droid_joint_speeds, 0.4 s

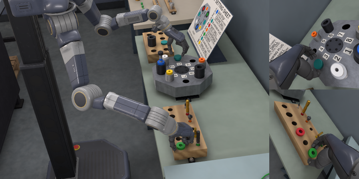R joints 67 40 -37 53 58 -75 -74, 477 -487 839, 0 0 -100, 86 51 0, 41, tips 15 19 125, 23 75 125, 7 75 125, -10 41 66, -21 39 60. L joints 24 33 -45 80 25 -66 -3, 577 111 902, 0 0 -100, -91 41 0, 45, tips 15 -16 124, 23 -77 125, 6 -76 125, -10 -41 58, -22 -40 53. Torso joints 662. Base. Camera 302 -1462 1820, 2 81 -58, 99 -8 -9

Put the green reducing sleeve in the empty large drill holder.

[0.00, 0.00, 0.00, 0.00, 0.00, 0.00, 0.00, 0.64, 0.000, 0.012, 0.000, 0.000, -0.010, 0.000, 0.000, -0.010, 0.000, 0.000, 0.000, 0.000, 0.000, 0.000, 0.000, 0.00, 0.01, 0.00, 0.00, 0.00, 0.00, 0.00, 0.61, 0.000, -0.015, 0.000, 0.000, 0.009, 0.000, 0.000, 0.010, 0.000, 0.000, 0.004, 0.018, -0.001, 0.000, 0.009, 0.000, 0.000, 0.000, 0.000]
